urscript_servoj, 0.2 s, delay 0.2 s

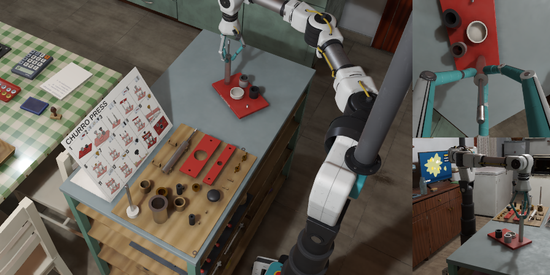R joints 90 55 -91 46 -89 89 149, 625 -530 168, 0 0 -100, 93 37 0, 19, tips 0 -16 199, 15 2 199, -11 13 199. Torso joints 463. Base. Camera -22 767 1461, 31 -54 -78, -87 -50 0
servoj([1.5699, 0.9657, -1.5937, 0.8054, -1.5579, 1.5491, 2.6029])
rq_move(228)
set_thumb([0.000, -0.016, 0.199])
set_index([0.015, 0.002, 0.199])
set_middle([-0.011, 0.013, 0.199])
set_torso([0.463])
set_base([0.000, 0.000, 0.0000])

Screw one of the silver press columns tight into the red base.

servoj([1.5697, 0.9615, -1.5897, 0.7929, -1.5593, 1.5505, 2.7967])
rq_move(222)
set_thumb([0.001, 0.007, 0.191])
set_index([-0.022, 0.006, 0.185])
set_middle([0.006, -0.022, 0.184])
